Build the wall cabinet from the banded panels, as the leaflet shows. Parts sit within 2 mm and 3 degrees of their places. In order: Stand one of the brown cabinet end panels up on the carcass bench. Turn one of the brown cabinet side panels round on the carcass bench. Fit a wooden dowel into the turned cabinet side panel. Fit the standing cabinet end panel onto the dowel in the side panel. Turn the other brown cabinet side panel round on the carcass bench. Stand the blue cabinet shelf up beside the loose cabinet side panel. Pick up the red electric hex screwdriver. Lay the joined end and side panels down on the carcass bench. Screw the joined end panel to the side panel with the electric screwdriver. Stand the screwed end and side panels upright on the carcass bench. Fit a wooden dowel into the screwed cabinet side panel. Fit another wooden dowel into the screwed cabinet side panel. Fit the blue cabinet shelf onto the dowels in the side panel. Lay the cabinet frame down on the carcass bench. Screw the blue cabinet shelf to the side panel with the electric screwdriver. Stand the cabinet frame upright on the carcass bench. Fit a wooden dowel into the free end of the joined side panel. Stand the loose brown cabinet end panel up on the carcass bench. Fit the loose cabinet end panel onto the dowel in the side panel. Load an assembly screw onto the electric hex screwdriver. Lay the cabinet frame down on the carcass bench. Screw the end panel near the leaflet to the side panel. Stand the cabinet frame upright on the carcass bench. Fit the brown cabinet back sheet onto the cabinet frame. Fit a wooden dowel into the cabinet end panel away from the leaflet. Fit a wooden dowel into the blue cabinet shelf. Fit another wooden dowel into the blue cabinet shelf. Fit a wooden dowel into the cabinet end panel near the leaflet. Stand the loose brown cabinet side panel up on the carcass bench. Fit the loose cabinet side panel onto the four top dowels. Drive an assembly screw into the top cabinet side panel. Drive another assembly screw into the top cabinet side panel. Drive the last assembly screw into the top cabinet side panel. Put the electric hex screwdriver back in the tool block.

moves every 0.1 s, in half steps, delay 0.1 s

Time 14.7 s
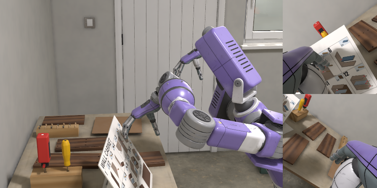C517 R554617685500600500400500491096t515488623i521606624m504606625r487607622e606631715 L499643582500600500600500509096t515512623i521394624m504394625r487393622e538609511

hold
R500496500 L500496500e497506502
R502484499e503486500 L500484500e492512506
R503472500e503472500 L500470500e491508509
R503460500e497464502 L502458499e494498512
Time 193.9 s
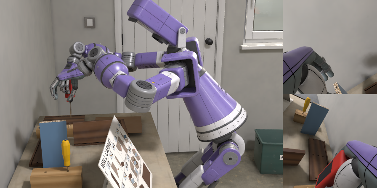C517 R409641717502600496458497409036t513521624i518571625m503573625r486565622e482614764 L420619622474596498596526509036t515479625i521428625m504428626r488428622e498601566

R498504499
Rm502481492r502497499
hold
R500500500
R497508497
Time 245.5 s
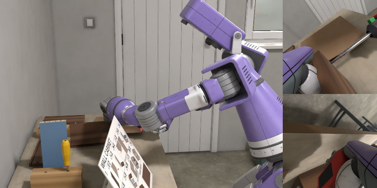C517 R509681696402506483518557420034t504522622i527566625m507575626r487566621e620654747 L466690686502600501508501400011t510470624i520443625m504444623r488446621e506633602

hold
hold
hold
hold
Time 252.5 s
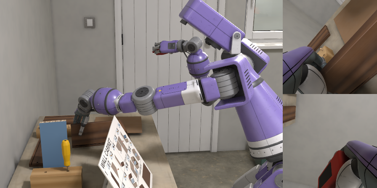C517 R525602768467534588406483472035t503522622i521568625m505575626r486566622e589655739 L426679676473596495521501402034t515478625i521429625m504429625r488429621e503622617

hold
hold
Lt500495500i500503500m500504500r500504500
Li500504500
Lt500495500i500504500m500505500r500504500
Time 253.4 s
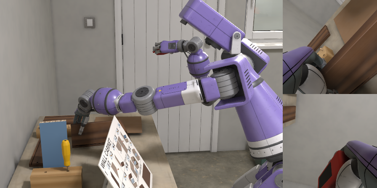C517 R526602768467534588406483472035t503522622i521568625m505575626r486566622e590655739 L426679676473596495521501402020t515471625i521435625m504436625r488435621e503622617

Lt500495500i500504500m500500501r500504500
Lt500497500i500504500m500499500r500504500
Lt500497499i500501500m500502499r500506500
Lt501490497i500504499m500504499r500501500
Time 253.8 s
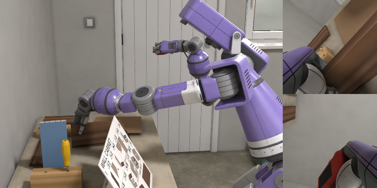C517 R526602768467534588406483472035t503522622i521568625m505575626r486566622e590655739 L426679676472596495521501402014t515467625i521439626m504438626r488439622e503622617

Lt502483494i500507497m500506498r500502499
Lt502480493i500509497r500503499
Lr500503499
Lm501506498
Li499509497r500504499
hold
L502494500
L506482503500498496500
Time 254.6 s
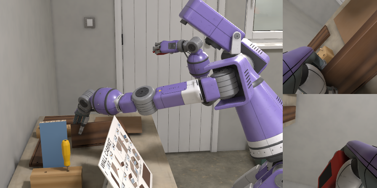C517 R526602768467534588406483472035t503522622i521568625m505575626r486566622e590655739 L426679676472596495520501402011t515466624i521440625m505440625r487440622e503622617

L512468505501498492500
L515458508501500492500
Rt509548478r501496499 L520452506501500492500
L527446507503498490500
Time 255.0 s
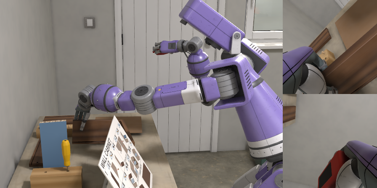C517 R526602768467534588406483472035t503522622i521568625m505575626r486566622e590655739 L428673677477597495521500402011t515466625i521440625m505440625r487440622e502620615

L533446507503498488500e491478471
L537448508503500488500e491476473
L539450510503500488500
L543454510501500488500
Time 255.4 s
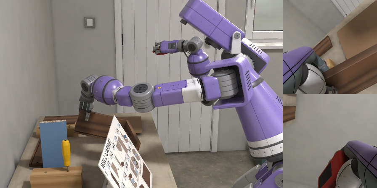C517 R526602768467534588406483472035t503522622i521569625m505575626r486566622e590655739 L435662679484599497521500402011t515466625i521440625m505440625r487440622e501616608

L545456510501500488500i500508497r501505498
L547460509503500488500
L551462511503500488500
L553466511503498486500
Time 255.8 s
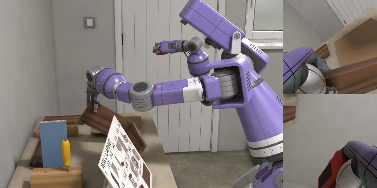C517 R526602768467534588406483472035t503522622i521569625m505575626r486565622e590655739 L445652681492600498521500402011t515466625i521440625m505440625r487441622e500613603

L553470511503498486500m500505498r501503499
L555474511503500488500
L557478512501500488500
L559482512501500488500
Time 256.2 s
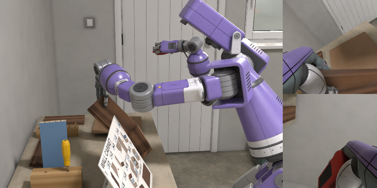C517 R526602768467534588406483472035t503522622i521569625m505575626r486565622e590655739 L458646684501600500521500402011t515466625i521440625m505440625r488441621e500613599

L559486514501500492500e502496484
L561490514
L565494514500500504500
L565498512496500516500
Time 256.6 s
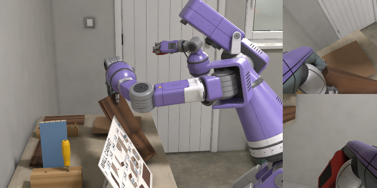C517 R526602768467534588406483472035t503522622i521569625m505575626r486565622e590655739 L471643687506600501521500402011t515466625i521440625m504441625r488441621e500612596

L565502512495500526500
L563504514495500530500t499483494i499511497m500504499r499500500
L561506514493500527500
L543504510496500520500i499511496m500505498r500502499
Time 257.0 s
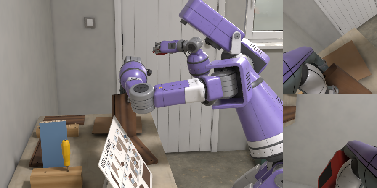C517 R526602768467534588406483472035t503522622i521569625m505575626r486565622e590655739 L485644689488599498521500402011t516465624i521439625m504440625r488442621e500612594

L531504507497500514500
L526506505497500512500
L524504504497500510500
L524504502497500510500i500509497
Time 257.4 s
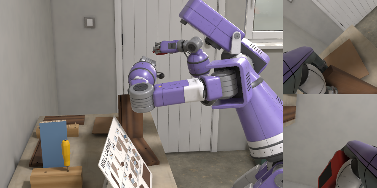C517 R526602768467534588406483472035t503522622i521569625m505575626r486565622e590655739 L492646691475597495521500402011t515466624i520440625m504440626r488441622e500613597

L520504502499500510500
hold
L504500500
hold
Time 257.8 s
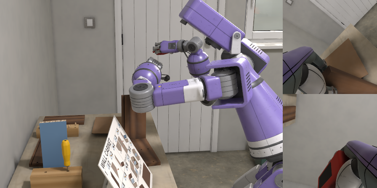C517 R526602768467534588406483472035t503522622i521569625m505575626r486565622e590655739 L496646692470595494521501402011t514466624i521440625m504440626r488440622e500613598

hold
Lt501490497i500505499m500504499r500503499
Lt500498500i500501500m500501500r500501500
Lt500501500i500499500m500499500r500499500
Lt500501500i500498500m500498500r500498500
Lt501501500i500498500m500498500r500497500
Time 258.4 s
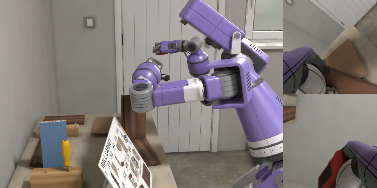C517 R526602768467534588406483472035t503522622i521569625m505575626r486565622e590655739 L496646692470595494521500402014t514468625i521438625m504438626r487439622e500613598

Lt501502500i500497500m500497500r500497500
Lt501507500i500493500m500493500r500493500
Lt500510499i500490500m500490499r500490500
Li500493500m500493499
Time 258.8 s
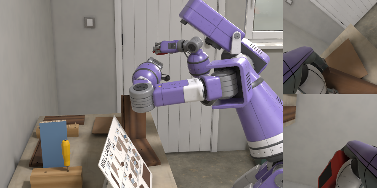C517 R526602768467534588406483472035t503522622i521569625m505575626r486565622e590655739 L496646692470595494521500402024t515472625i521433625m504433626r487433622e500613598

Lt500505500
hold
hold
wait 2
L500484500e498482502
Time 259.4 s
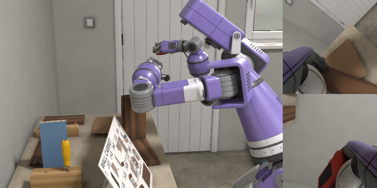C517 R526602768467534588406483472035t503522622i521569625m505575626r486565622e590655739 L496646692470595494521500402036t514479625i521428625m504428625r487427622e500613598

L500464500498500500500
L500446500
L500440500
L500448500
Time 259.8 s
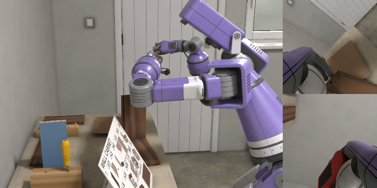C517 R526602768467534588406483472035t503522622i521569625m505575626r486565622e590655739 L496638692470595493521500402036t515479625i521428625m504428625r487427622e499608600

L502464500
L500482500
hold
hold
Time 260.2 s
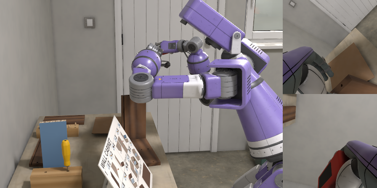C517 R526602768467534588406483472035t503522622i521569625m505575626r486565622e590655739 L496631692470595493521499402036t515479625i521428625m504428625r487427622e499604601

hold
Lt500503500i500495501m500498500r500501499
Lt500513501i501484502m500489501r501513493
Lt500525500i502477501m501478501r502530475
Lt501528498i502474498m502472500r502531456
Lt501520497i502482497m502478499r502516459
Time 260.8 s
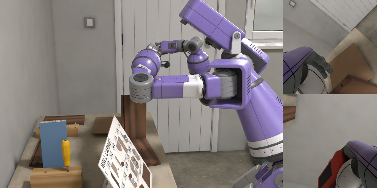C517 R526602768467534588406483472035t503522622i521569625m505575626r486565622e590655739 L496631692470595493521500402063t514492626i522412627m504416627r488444612e499604601

Lr501503473
Lr500499489
Lr500500494
hold
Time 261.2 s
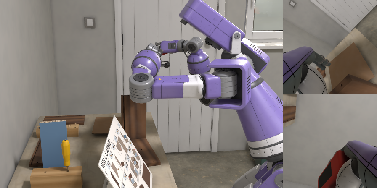C517 R526602768467534588406483472035t503522622i521569625m505575626r486565622e590655739 L496631692470595493521500402096t515512623i524395625m506394626r490460569e499604601

Lr500500499
hold
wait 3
L500484500t500496501i500502500
L500468500t500488502i500507501m500506500
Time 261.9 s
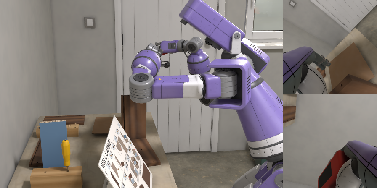C517 R526602768467534588406483472035t503522622i521569625m505575626r486565622e590655739 L496631692470595493521499402096t515512623i524396625m506394626r490460566e499604601

L502456500t500483501i500511500m500511499
L502452500t500486501m500511500
L500460498t500489500i500504498m500512500
L500470498t500488500i500506499m500512500
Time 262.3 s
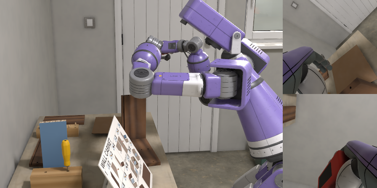C517 R526602768467534588406483472035t503522622i521569625m505575626r486565622e590655739 L496621692470595493521500402073t515495625i524408626m506406625r490460566e499599602

L500486500t500486500i500511500m500512500
L500496500t500488500i500512500m500512500
Lt500491500i500512500m500512500
Lt500491500i500512500m500512500
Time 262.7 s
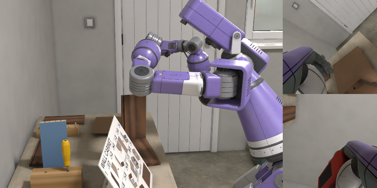C517 R526602768467534588406483472035t503522622i521569625m505575626r486565622e590655739 L496619692470595493521499402044t515480625i524420625m506421625r490460566e499597603

Lt500491500i500512500m500512500
Lt500495500i500512500m500511500
Lt500496500i500505500m500505500
Li500503500
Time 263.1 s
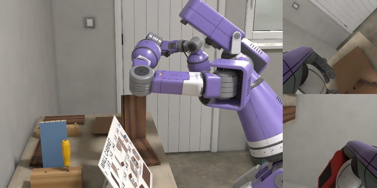C517 R526602768467534588406483472035t503522622i521569625m505575626r486565622e590655739 L496619692470595493521500402021t515471625i524435626m506436625r490460566e499597603

Lt501487496i499506498m500506497r500500498
Lt500496498i500502499m500502499r500500499 B502497500
Lt501487496i499507498m500507498r500500498 B506493500
Lt499505502i501499501m500498502r500500501 B510489500
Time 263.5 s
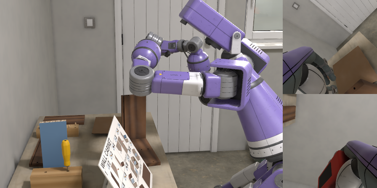C517 R526601768467533588406483472035t503522622i521569625m505575626r486565622e590655739 L496619692470595493521500402009t516463622i523439624m506440624r490460565e499597603

Lt500498500i500501500m500501500r500499500 B514485501
Lt499508502i501497501m500496501r500500501 B518480501
Lr500500501 B521476501
Lm500498501 B524474501
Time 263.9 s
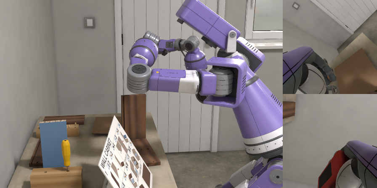C517 R522601778467533588406483471035t503522622i521569625m505575626r486565622e587655748 L493619702470595493521500402010t515465623i524440625m506439625r490459565e497597611

B526471501
B529468501
B531466501
B532465501
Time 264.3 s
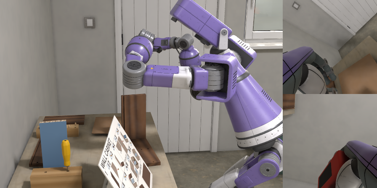C517 R517602795467534588406483471035t503522622i521569625m505575626r486565622e581655764 L487619719470595493522500402014t515468624i524439625m506438625r490460566e492597627

R500500500 B532464501
B533463501
B533463501
B533463501
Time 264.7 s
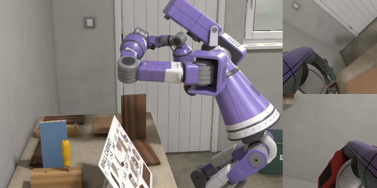C517 R510602815467534588406483471035t503522622i521569625m505575626r486565622e575655784 L480619739470595493522500402014t515468624i524439625m506438625r490460566e485597648

B532465501
B530466501
B528469501
B526471501
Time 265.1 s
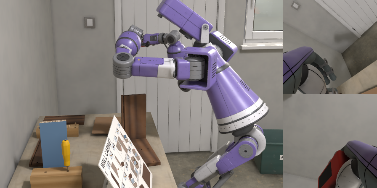C517 R503602835466534588406483471035t503522622i521569625m505575626r486565622e568655805 L474619759470595493522499403014t515468624i524439625m506438625r490460566e479597668

B523475501
B520477501
B517481501
B514485500
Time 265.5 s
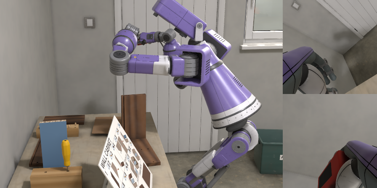C517 R498602849466534588406483470035t503522622i521569625m505575626r486565622e563655820 L469619773470595492523499403014t515468624i524439625m506438625r490460566e474597682

B510489500
B506493500
hold
hold
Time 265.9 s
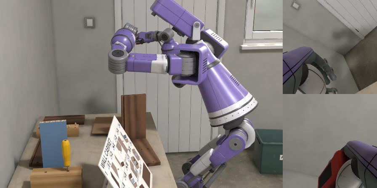C517 R496602855466534588406483470035t503522622i521569625m505575626r486565622e561655826 L467619778470595492523499403014t515468624i524439625m506438625r490460566e472597689

hold
hold
hold
hold
